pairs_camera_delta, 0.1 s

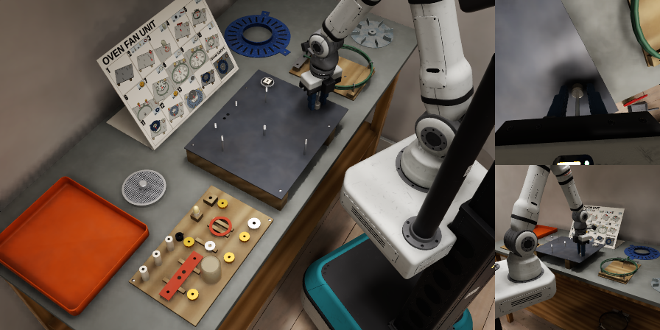R 202 -180 1521, 0 62 79, 85 -41 32, 30. Base. Camera 1170, 0 -61 -79

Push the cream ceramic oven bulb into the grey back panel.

position x=+0 y=-7 z=-8 rotation rx=+0.0 ry=-0.1 rz=+0.0 | base forward=+0 left=+0 turn_left=+0.0
